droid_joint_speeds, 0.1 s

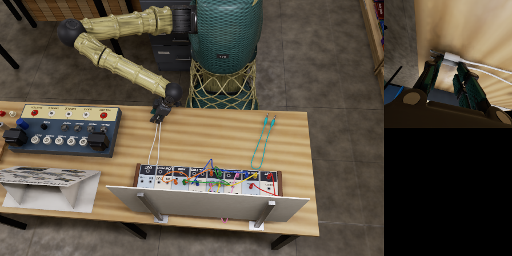R joints 128 53 47 137 89 94 -17, 512 -313 874, 3 -48 -88, 100 5 0, 36. Torso joints 528. Base. Camera 1233 19 2160, -46 -10 -88, -8 99 -7

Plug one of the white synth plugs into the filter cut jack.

[0.00, 0.00, 0.00, 0.00, 0.00, 0.00, 0.00, 0.68, 0.000, 0.000, 0.000, 0.00]
